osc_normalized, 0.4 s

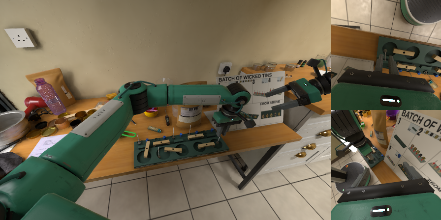R 697 -265 233, 3 77 -64, 100 -4 0, 100. L 597 -100 81, 0 0 -100, -49 87 0, 16. Base. Head 18 38. Camera 138 25 533, 75 24 -62, 31 -95 0

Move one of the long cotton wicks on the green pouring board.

[0.000, 0.000, 0.000, 0.000, 0.000, 0.000, -0.82, -0.002, -0.001, 0.000, 0.000, 0.000, 0.000, 1.00, 0.000, 0.000, 0.000, 0.000, 0.000]
